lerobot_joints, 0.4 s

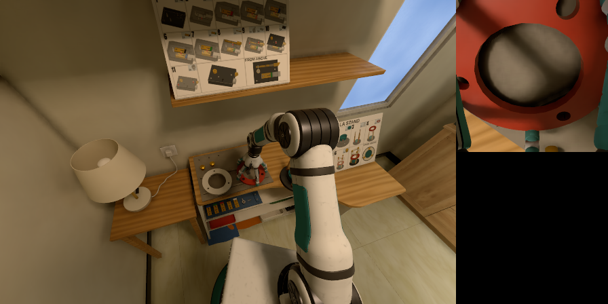R joints -20 42 100 0 38 -9, 577 183 29, 0 0 -100, 88 48 0, 154, tips 0 -93 145, 86 -27 146, 48 67 147, -47 65 147, -82 -26 147. Torso joints 674. Camera 19 204 817, 64 13 -75, 20 -98 0
{"j1.pos": -19.5, "j2.pos": 42.3, "j3.pos": 99.5, "j4.pos": -0.2, "j5.pos": 38.2, "j6.pos": -8.8, "grip.pos": 97, "thumb_x.pos": 0.0, "thumb_y.pos": -93.0, "thumb_z.pos": 144.7, "index_x.pos": 86.3, "index_y.pos": -26.8, "index_z.pos": 146.2, "middle_x.pos": 48.0, "middle_y.pos": 66.6, "middle_z.pos": 146.6, "ring_x.pos": -46.7, "ring_y.pos": 64.8, "ring_z.pos": 146.9, "little_x.pos": -82.4, "little_y.pos": -25.8, "little_z.pos": 147.0, "t1.pos": 673.5}

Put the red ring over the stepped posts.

{"j1.pos": -17.9, "j2.pos": 31.0, "j3.pos": 108.7, "j4.pos": -1.5, "j5.pos": 33.9, "j6.pos": -10.3, "grip.pos": 88, "thumb_x.pos": 0.0, "thumb_y.pos": -74.0, "thumb_z.pos": 150.7, "index_x.pos": 63.6, "index_y.pos": -21.2, "index_z.pos": 152.5, "middle_x.pos": 34.3, "middle_y.pos": 46.7, "middle_z.pos": 149.6, "ring_x.pos": -33.2, "ring_y.pos": 45.2, "ring_z.pos": 149.7, "little_x.pos": -59.8, "little_y.pos": -20.2, "little_z.pos": 151.5, "t1.pos": 673.7}
